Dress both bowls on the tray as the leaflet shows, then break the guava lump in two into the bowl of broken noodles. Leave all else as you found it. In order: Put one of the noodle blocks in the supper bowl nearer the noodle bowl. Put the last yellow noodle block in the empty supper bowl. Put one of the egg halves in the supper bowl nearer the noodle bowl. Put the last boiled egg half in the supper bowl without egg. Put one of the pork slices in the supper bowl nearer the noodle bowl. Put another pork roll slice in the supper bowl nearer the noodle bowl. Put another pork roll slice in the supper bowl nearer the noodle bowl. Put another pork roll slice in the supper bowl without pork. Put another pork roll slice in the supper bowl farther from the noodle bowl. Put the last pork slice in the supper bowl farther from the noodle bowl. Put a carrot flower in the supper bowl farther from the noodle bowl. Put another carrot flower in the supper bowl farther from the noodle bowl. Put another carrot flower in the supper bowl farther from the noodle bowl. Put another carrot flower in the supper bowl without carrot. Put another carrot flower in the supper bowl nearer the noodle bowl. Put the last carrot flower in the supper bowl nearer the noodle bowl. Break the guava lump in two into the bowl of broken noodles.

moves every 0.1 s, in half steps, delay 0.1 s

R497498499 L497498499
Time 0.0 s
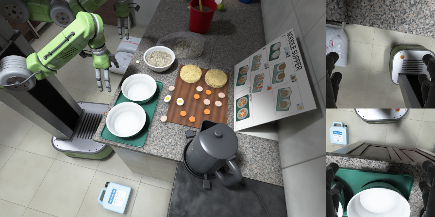C559 R438646379500600500510500599126t518426647i518574647m482574647r482426647e372609348 L447646471500600500490500400126t518574647i518426647m482426647r482574647e380609445

hold
hold
R499500498
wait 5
R499498498 L499498498t500499500i500501500m500501500r500499500
R507498493t500506500i500494500m500494500r500506500 L502496496t500498501i500502501m500502501r500498501
R518498483499502498500t500512500i500489500m500489500r500511500 L508494494t500492503i500512504m500512504r500488504
R530500472501504497500t500511500i500489500m500489500r500511500 L513490491501500497500t500498500i500502500m500502500r500498500
R539500461501504497500t500509499i500489499m500489499r500511499 L518488488t500496501i500507502m500507502r500493502
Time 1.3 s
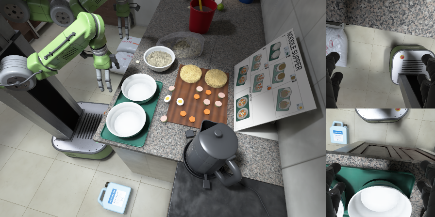C559 R439646377500600500511500599120t518432647i518568647m482568647r482432647e373609348 L448645471500600500490500401126t518571648i518429648m482429648r482571648e381609445

R550498449499504496500t500506500i500489500m500489500r500511500 L526484485499500496500t500488502i500519503m500519503r500481503
R560496435498506494500t500505500i500489500m500489500r500511500 L532480480499500496500t500501500i500500499m500500499r500500499e525496505
R563498423498508494500t500505500i500488500m500488500r500512500 L536478478499498496500t500494501i500510501m500510501r500490501e528496502
R564496413498508494500t500507500i500489500m500489500r500511500e522500493 L538478474499498496500t500508497i500487496m500487496r500513496e528496502
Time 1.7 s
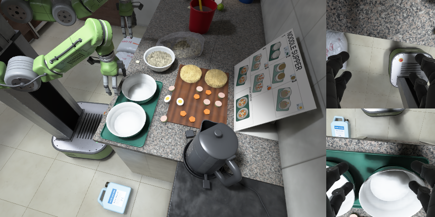C559 R450646367502600500514500599096t518442647i518554647m482554647r482446647e379609347 L454643468502600500490500400103t518562650i518443651m482443651r482557651e384607445

R559496406498508494500t500508500i500489500m500489500r500511500e538494481 L540478473498500494500e517494500
R553496403499508496500t500508500i500495500m500495500r500505500e523496487 L538482471498500494500e526494499
R545496399498508494500t500509500i500495500m500495500r500505500 L537484472499500496500
R538494396497508495500t500509500i500495500m500495500r500505500 L537484470501500494500
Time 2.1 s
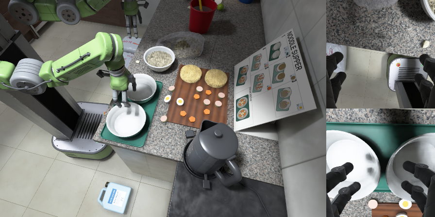C559 R463645348505600499520500598075t518451647i518542647m482542647r482458647e387608343 L463639463506600499491500400122t518570647i518432647m482432647r482568647e390606445

R531496394497508495500t500509500r500504500 L537486470500500493500
R523496392498508494500t500505500i500488499m500488499r500512499 L538488467498500494500
R515496391498508494500t500501500i500499500m500499500r500501500 L538492467498498494500
R509496389498508494500t500501500 L537494465500498493500
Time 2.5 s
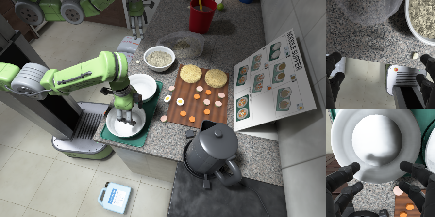C559 R470645326508600498525500597059t518461647i518536647m482536647r482463647e392607337 L471636456509600499491500400124t518570647i518430647m482430647r482570647e396605445

R501496388495508493500 L534496465
R492496389495508493500 L534498465499500496500
R486496391497508495500 L534500465498500494500
R481494394498508494500 L534502465500500493500e518496490
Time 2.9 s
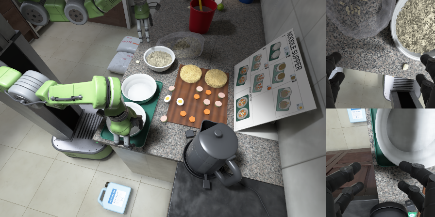C559 R471644303512599496531500595059t518462647i518537647m482537647r482463647e394607328 L479636449512599499492500400124t518570647i518430647m482430647r482570647e401604443

R477496402497506495500 L531502467500500493500e514492488
R473496414498506497500 L525502469
R475498432498506497500 L519504475499500496500
R481494448 L515500480
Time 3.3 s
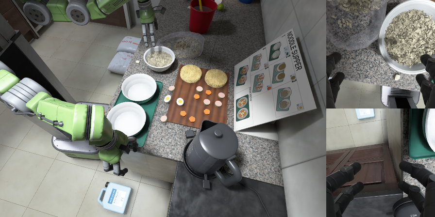C559 R467644282515599495535500594059t518462647i518537647m482537647r482463647e393607321 L486636442515599499492500400124t518570647i518430647m482430647r482570647e405603440

R483496465499502498500 L509500489
R489498481 L505500494499500498500
R494498492
hold
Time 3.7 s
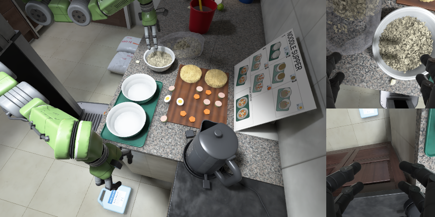C559 R464643274516599494537499593059t518462647i518537647m482537647r482463647e393606317 L489637438517599499492500400124t518570647i518430647m482430647r482570647e407603439

hold
hold
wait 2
R497498502 L496498501
hold
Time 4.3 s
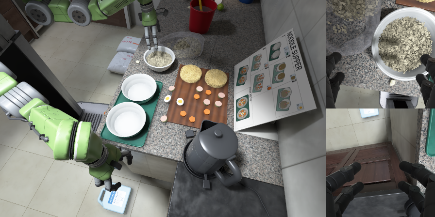C559 R464643273516599494537500593059t518462647i518537647m482537647r482463647e393606317 L489637438517599499492500400124t518570647i518430647m482430647r482570647e406603439

R497496502 L497498502
hold
hold
B501501499
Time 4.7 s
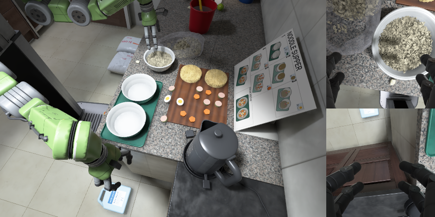C559 R464643273516599494537500593059t518462647i518537647m482537647r482463647e392606317 L489637438517599499492500400124t518570647i518430647m482430647r482570647e406603439

B506505491
B515514477
B526524460
B536533447
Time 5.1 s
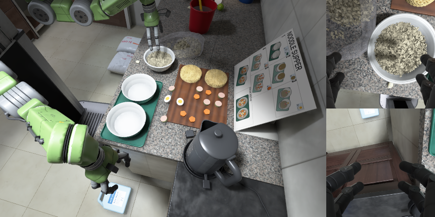C559 R462643271516598493541499591059t518462647i518537647m482537647r482463647e393606318 L494636434517598498488500401124t518570647i518430647m482430647r482570647e411603440

B543538437
B547540432
B546540432
B542536438
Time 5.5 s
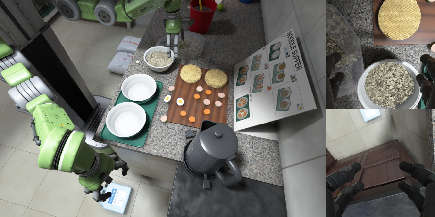C559 R459643265514599490557500582059t518462647i518537647m482537647r482463647e398606323 L521637420516599495470500405124t518570647i518430647m482430647r482570647e437603440

B535531447
B526523460
B515514477
hold
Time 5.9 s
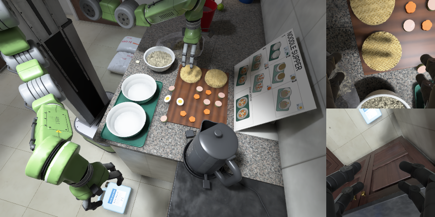C559 R455643260512599488568500573059t518462647i518537647m482537647r482463647e403606326 L538637405515599493457500410124t518570647i518430647m482430647r482570647e459603436

hold
hold
hold
hold
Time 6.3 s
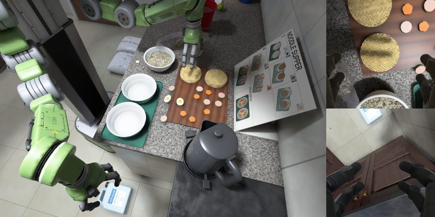C559 R453643259513598488569500573059t518462647i518537647m482537647r482463647e404606326 L537636404515599493456500410124t518570647i518430647m482430647r482570647e461603435

hold
hold
hold
hold
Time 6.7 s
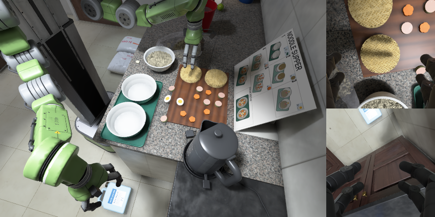C559 R454643259512599488568500573059t518462647i518537647m482537647r482463647e404606326 L538637404515599493456500410124t518570647i518430647m482430647r482570647e461603435

hold
L498508501
L499520503
L499534503
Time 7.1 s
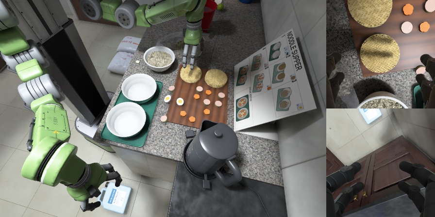C559 R454643259513599488568500573059t518462647i518537647m482537647r482463647e404606326 L537638404515599493456500410124t518570647i518430647m482430647r482570647e461604435

L498544501
L497556502
L497562502
L497558502499498498500
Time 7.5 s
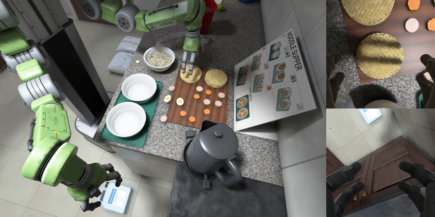C559 R454643259513599488568500573059t518462647i518537647m482537647r482463647e404606326 L537648404515599493456500410124t518570647i518430647m482430647r482570647e460608436

L497546502
L497530502
L498518501
L498506501
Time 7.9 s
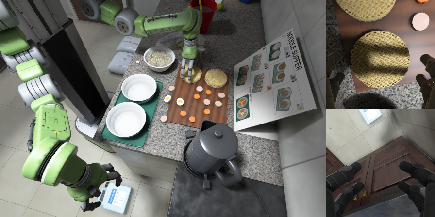C559 R454643259513599488568500573059t518462647i518537647m482537647r482463647e404606326 L537657404515599493457500410124t518570647i518430647m482430647r482570647e458613436

hold
hold
hold
L501516502t500493500i500505500m500505500r500495500
L504530499t500488500i500511500m500511500r500489500
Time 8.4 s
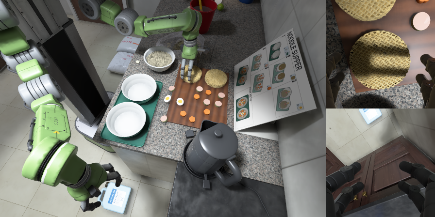C559 R454643259513599488568500573059t518462647i518537647m482537647r482463647e404606326 L537658404516598492457500410124t518570647i518430647m482430647r482570647e457614436

L503530501t500488500i500511500m500511500r500489500
L500520500t500498500i500501500m500501500r500499500
L498512501t500499501i500506502m500505502r500495502
Lt500493502i500514503m500513503r500488503
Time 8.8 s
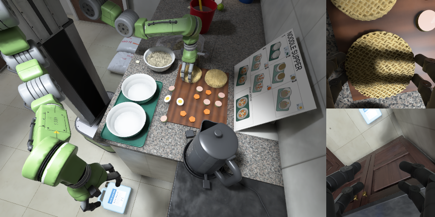C559 R454643259513599488568500573059t518462647i518537647m482537647r482463647e404606326 L538663404516598492457500410108t518561647i518437647m482438647r482562647e457616436

Lt500490502i500518502m500518502r500483502
Li500516502m500515502
Lt500491501
L498498501m500513501
L498488501
L497476499
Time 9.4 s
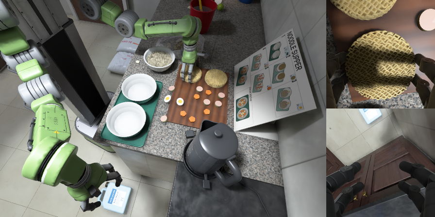C559 R454643259513599488568500573059t518462647i518537647m482537647r482463647e404606326 L538664404516598492457500410102t518559648i518441648m482442648r482558648e457616436

L491458497500502500500
L478444493500504500500e499486496
L461432486501508502500
L443428476502510503500
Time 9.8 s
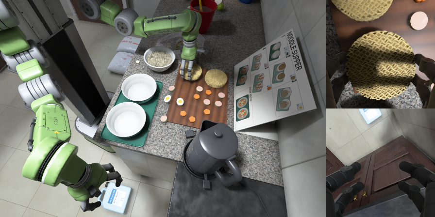C559 R454643259513599488568500573059t518462647i518537647m482537647r482463647e404606326 L536656403516598492456500410102t518559648i518441648m482443648r482558648e457614436

L423434465503512505500
L410446460502514506500
L399462455502514506500
Re502498499 L393478454502514506500e452498501
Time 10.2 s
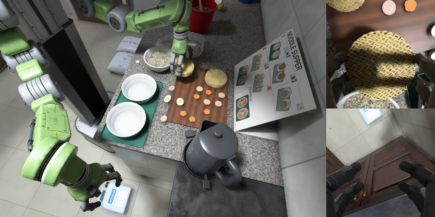C559 R454643259513599488568500573059t518462647i518537647m482537647r482463647e404606326 L521643396513599492448500414102t518559648i518441648m482443648r482558648e449608436

Re502496499 L392490453503514505500e457510501
L392498453503514505500e458508502
L391502451502514506500e458496507
L392508453503514508500e464496508
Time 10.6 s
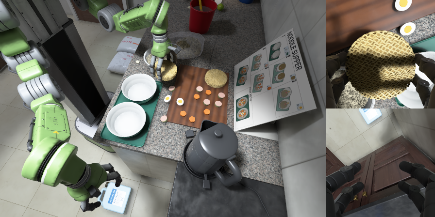C559 R454643259513599488568500573059t518462647i518537647m482537647r482463647e404606326 L499640386511599493440501420102t518559648i518441648m482443648r482558648e439609437

L397526456503514508500e468506507
L407548460502514506500
L428566469502512506500
L449570479501510504500
